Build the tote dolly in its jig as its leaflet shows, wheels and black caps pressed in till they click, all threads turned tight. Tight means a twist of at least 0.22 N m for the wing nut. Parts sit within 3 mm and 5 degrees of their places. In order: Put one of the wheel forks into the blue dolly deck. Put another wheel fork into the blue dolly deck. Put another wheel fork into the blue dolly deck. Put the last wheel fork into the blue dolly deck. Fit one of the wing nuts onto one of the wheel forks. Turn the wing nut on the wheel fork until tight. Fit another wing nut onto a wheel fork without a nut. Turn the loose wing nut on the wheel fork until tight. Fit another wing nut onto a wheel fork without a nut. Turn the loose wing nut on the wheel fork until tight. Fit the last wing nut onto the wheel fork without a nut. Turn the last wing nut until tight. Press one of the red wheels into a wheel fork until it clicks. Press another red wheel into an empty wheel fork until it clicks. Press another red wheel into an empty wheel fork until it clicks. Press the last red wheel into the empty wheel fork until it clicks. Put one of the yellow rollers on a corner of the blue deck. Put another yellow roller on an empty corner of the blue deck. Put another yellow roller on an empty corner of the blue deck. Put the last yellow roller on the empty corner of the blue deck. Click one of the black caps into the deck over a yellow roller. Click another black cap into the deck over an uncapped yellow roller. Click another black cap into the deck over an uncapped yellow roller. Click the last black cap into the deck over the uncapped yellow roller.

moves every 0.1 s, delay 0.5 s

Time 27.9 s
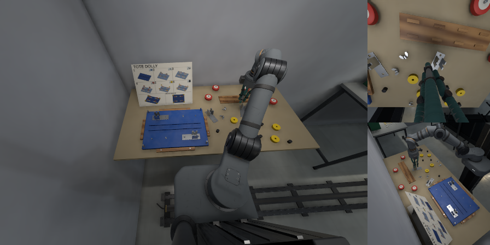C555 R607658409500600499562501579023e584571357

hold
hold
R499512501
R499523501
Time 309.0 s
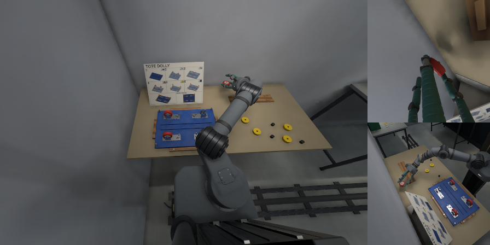C555 R586654459473549583512587452069e572588356

R478499470481501497500
R478500471480501497500
R478500471480502497500
R479500471481502497500
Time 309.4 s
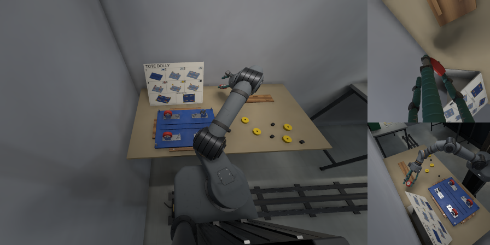C555 R576652446477571566513570430069e563572353

R478500470481502496500
R478500470481502496500
R478500471481502496500
R479501471481502496500
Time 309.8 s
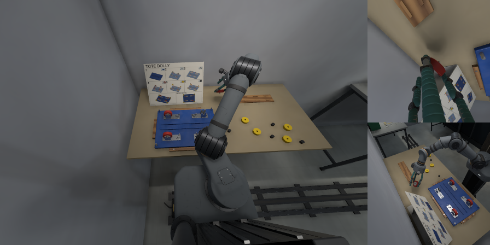C555 R565652431482589542513544411069e554563352

R479501471481502495500
R478500471481503495500
R477500471481503495500
R478501471481502495500
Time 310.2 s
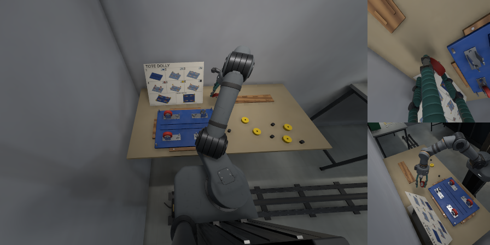C555 R556652419488598517512518402069e546561353

R479501472482502495500
R482501476485502496500
R486501481488502497500
R492501489492501498500
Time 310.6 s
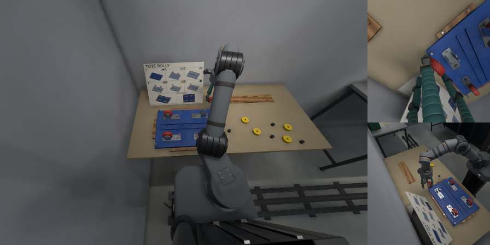C555 R547652408494600494509494401069e539563357

R498500496
R500500499
hold
hold
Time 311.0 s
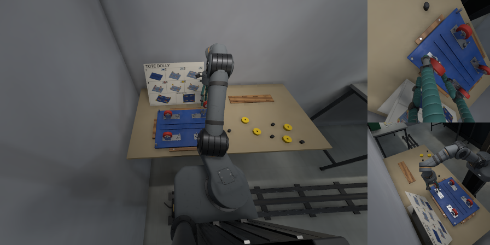C555 R539652396501596471505471405069e534567362

hold
hold
hold
hold
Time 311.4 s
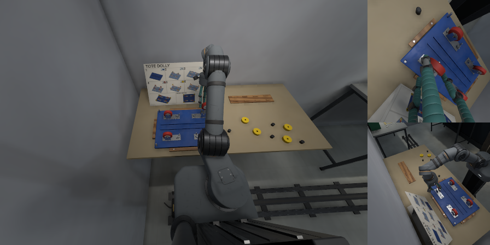C555 R538652395501594466504466406069e534568363

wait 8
R496507500499499500500
R492513500
R493513501499499500500
R497509500
R500507500
R501507500
R500509500
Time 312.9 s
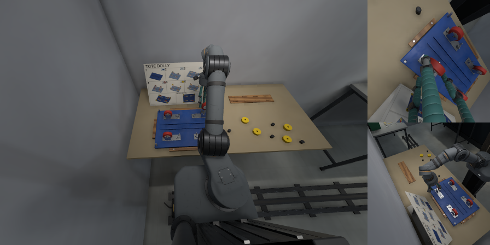C555 R536654395502594465505465406069e533570364

R500511500
R500513500
R500514500
R500515500
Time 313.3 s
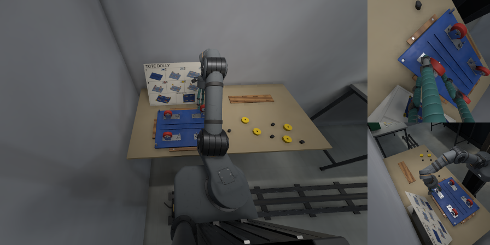C555 R535658395502594465506465407069e532572365

R500515500
R500512500
R500509500
R500505500
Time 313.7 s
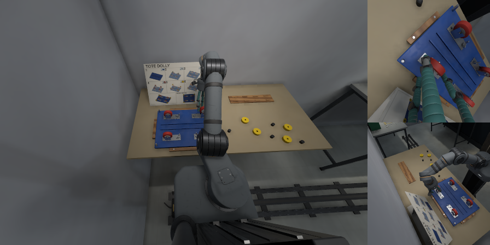C555 R535664395502594465505465407069e532574366

hold
hold
hold
hold
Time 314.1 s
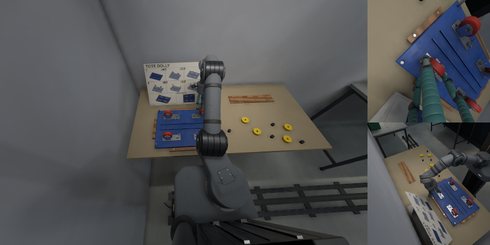C555 R536669395502593465505464407069e532576368

R499503500
R499500500
R499499500
R499498500
R499497500
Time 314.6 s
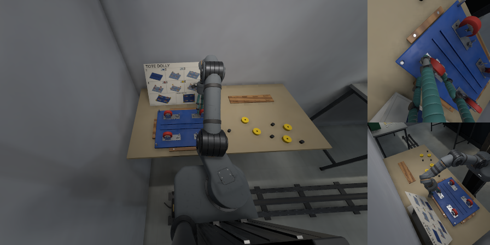C555 R535669395502593464505464407069e532577368

hold
hold
hold
R499497500500500500510
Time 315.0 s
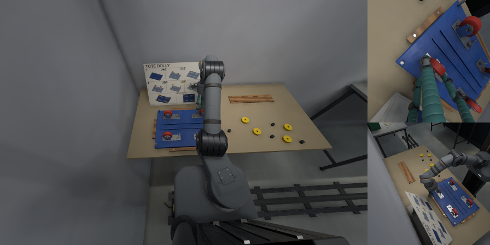C555 R535669395502594465505465407069e532576367

hold
hold
hold
hold
R501501500
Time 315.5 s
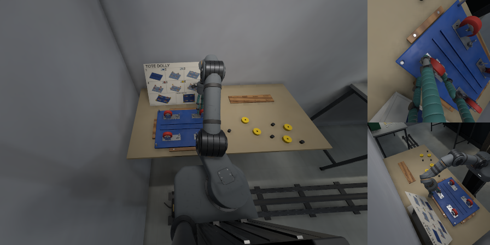C555 R535669394502594465505465406069e532575367

hold
hold
R500487500
R501472500
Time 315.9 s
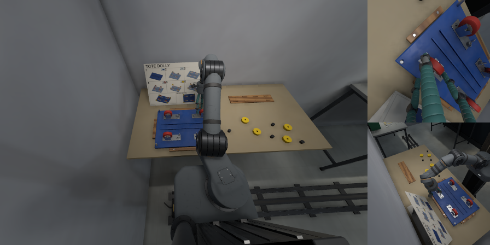C555 R535668395502594465506465406079e532575367

R507463499501499500500
R516463497502499501483
R531478494503498502500
R545496491505496502500
R551508490506495502500
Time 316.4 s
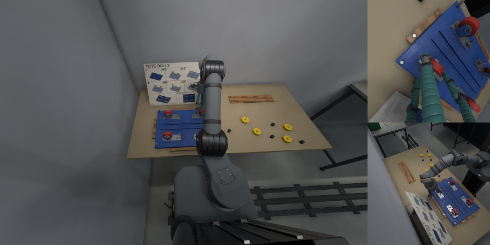C555 R535663395502594465506465406079e532572365

R550511490506495502500e524492486
R549513491506495501500
R549513491507495501500
R550513491507496501500
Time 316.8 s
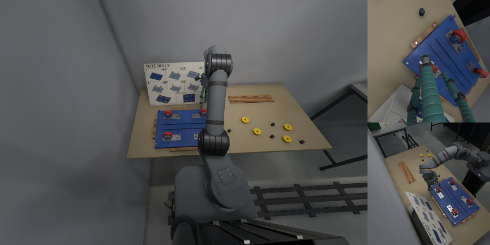C555 R548653392501596471510471405065e539563359

R551513490507496501500
R549513491507495500500
R549512491507495500500
R548512491507495500500
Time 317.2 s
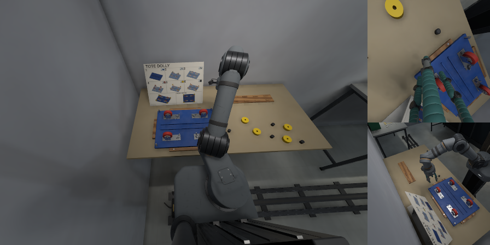C555 R567658389500598479517480404062e551561353

R548513491506496501500
R541511492505496501500
R532508494505497500500
R517504497
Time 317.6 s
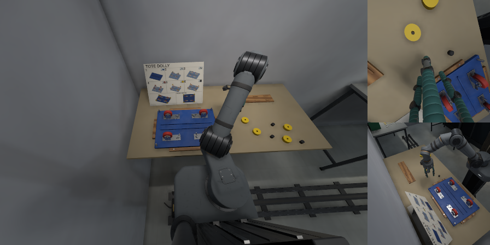C555 R589664385500599490524490403062e564561349

hold
hold
hold
R502507500500500499500
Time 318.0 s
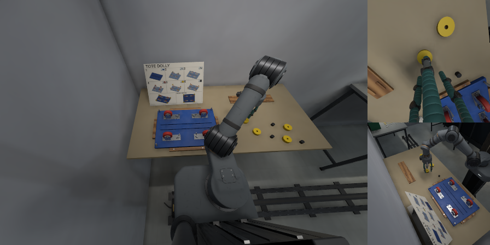C555 R608669381499600498530498405062e577563346

R504514501
R503516501
R502514501
R500511500
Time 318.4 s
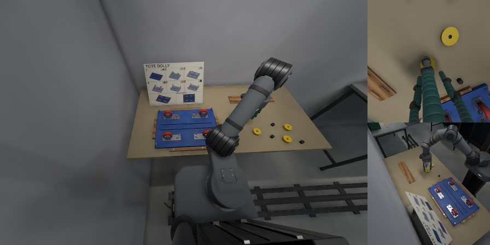C555 R611669381499600500531500405062e578563345

R499508500
R499505500
R500503500
hold
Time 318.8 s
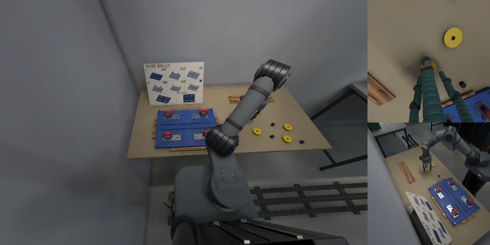C555 R612675381500600499531500405062e580567347

hold
R500500500500500499481
hold
hold
